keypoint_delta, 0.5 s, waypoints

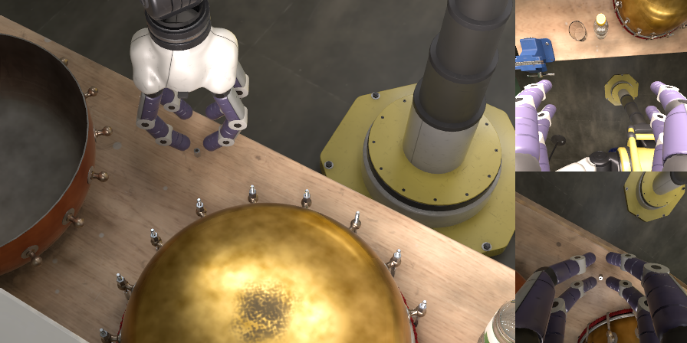R -128 1058 684, 0 100 0, 100 0 -3, 20, tips 29 -23 235, 29 22 234, -29 22 234, -29 -22 234. L 417 701 489, 0 100 0, -81 0 58, 202, tips 29 117 235, 29 -117 235, -29 -117 235, -29 117 235. Camera 1101, -3 87 49, 100 3 0

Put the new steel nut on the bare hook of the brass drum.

R498522496496499500505499500t500500500i500500500m500500500r500500500 L499501500501499499501499499
